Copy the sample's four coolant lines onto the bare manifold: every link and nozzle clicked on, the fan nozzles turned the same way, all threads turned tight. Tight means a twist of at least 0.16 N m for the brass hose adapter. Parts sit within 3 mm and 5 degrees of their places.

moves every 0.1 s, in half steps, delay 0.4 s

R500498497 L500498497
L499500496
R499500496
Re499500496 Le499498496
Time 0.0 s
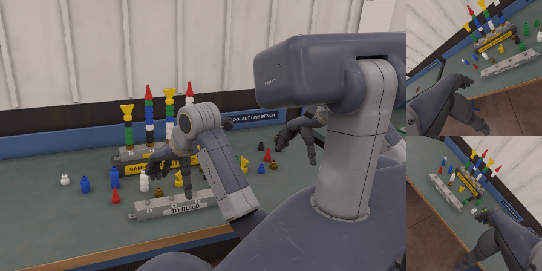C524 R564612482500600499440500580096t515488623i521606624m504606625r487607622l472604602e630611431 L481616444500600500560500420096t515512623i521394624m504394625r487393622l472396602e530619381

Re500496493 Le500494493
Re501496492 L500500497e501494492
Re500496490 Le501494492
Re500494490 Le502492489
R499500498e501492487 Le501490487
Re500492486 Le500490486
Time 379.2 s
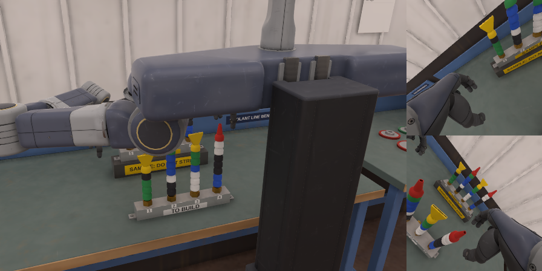C524 R519606522506599513448492585061t515509624i523585626m506585625r490541563l478540557e608568516 L414626511501600500548500412060t515491624i524415626m506415626r490459565l479461559e402567412

R556576534493514505500r500499501l500500501
R544564528495510503500l500499501e530528459
R527546518497506502500e517516476
R513530505e506510488
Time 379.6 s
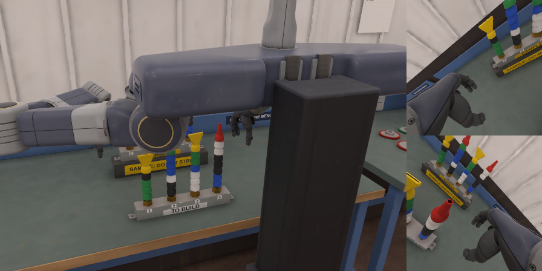C524 R535625532503600504459497591060t515509624i523585626m506585625r490541565l479540558e625579502 L415626511500600500548500412060t515491624i524415626m506415626r490459565l479461559e402567413

R506516501
R503508500500502500500
hold
hold
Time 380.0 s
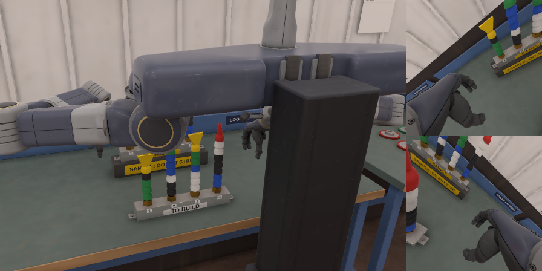C524 R543638537500600500465500594060t515509624i523585626m506585625r490540566l478539560e630584496 L415626511500600500548500412060t515491624i524415626m506415626r490459565l479461559e402567413

R502500499
hold
hold
hold
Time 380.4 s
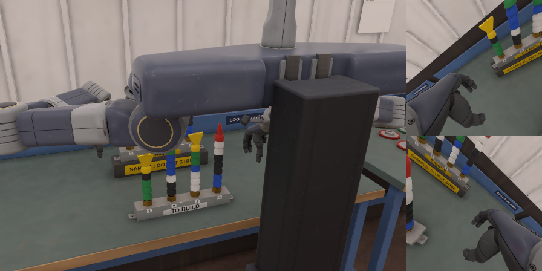C524 R543640537500600500466500594060t515509624i523585626m506585625r490540566l478539560e630585495 L415626511500600500548500412060t515491624i524415626m506415626r490459565l479461559e402567413

hold
hold
R500498497
hold
hold
R500500497
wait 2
Rt500498500i499503500m499495499
Rt500491501i497510501m499479490
Rt500484500i494517499m499465472
Rt500482499i493517498m500466457
Rt501487498m501479464
Rm501493480
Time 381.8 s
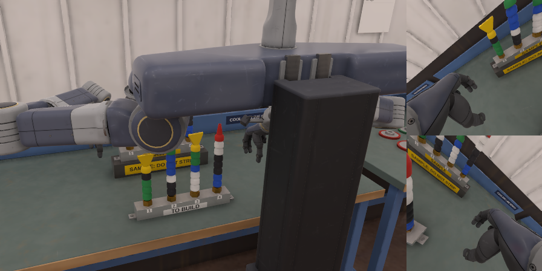C524 R543640537500600500466500594061t515508624i523586626m506582625r490540566l478539560e630585495 L415626511500600500548500412060t515491624i524415626m506415626r490459565l479461559e402567413

Rt500498499m500498493
Rm500500495
R499498498t500503501i500491502m500500496
R494494495497496507500t500512501i500484501
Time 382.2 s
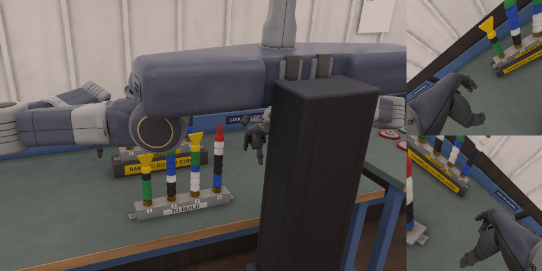C524 R543640537500600500466500594070t515489623i516605624m506544582r490540566l478539560e630585495 L415626511500600500548500412060t515491624i524415626m506415626r490459565l479461559e402567413

R488490489495494513500t500517501i500484501
R476500480488490525500i500489500
R465514471482484537500t500511500i500488500
R453524465477480548500t500514500i500487500e518522463
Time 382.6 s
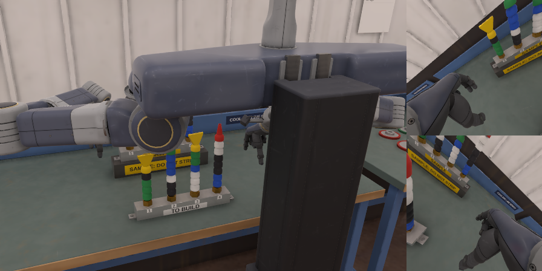C524 R543640537500600500465500594067t515489623i515601625m506543575r490540566l478539560e630585495 L415626511500600500548500412060t515491624i524415626m506415626r490459565l479461559e402567413

R444530459474478553500t500506500i500498500m500500499e512516475
R447532464473480548500t500511499i500494499m500500498r500500498l501501499e500514490
R458530471476482542500t500503500i500497500m500500499r501500500l501500500
R469528480484488529500r500500501
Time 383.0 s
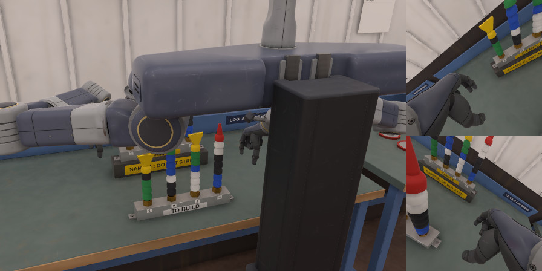C524 R535641532478597488456501590041t515507624i515583625m506543575r490540566l478539560e634589488 L415626511500600500548500412060t515491624i524415626m506415626r490459565l479461559e402567413

R482526488490494517500t500501500i500497500r500500501
Rt501509499i501490499m500500499r500500498l500500498
R501504494t500503500i500497500m500500501r500500499l500501500
Rt500499500i499502500r500500501
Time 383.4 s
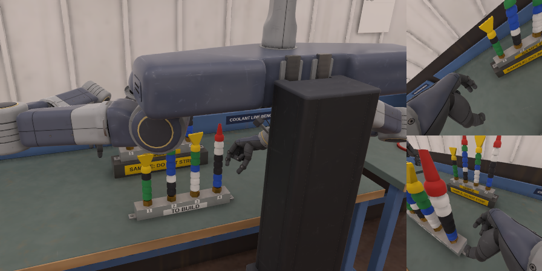C524 R523648524451580466444500583027t515517624i515576625m506543573r490540565l479539559e633592487 L415626511500600500548500412060t515491624i524415626m506415626r490459565l479461559e402567413

Rt499496501r500500501l500500501
hold
Rt500499500
hold
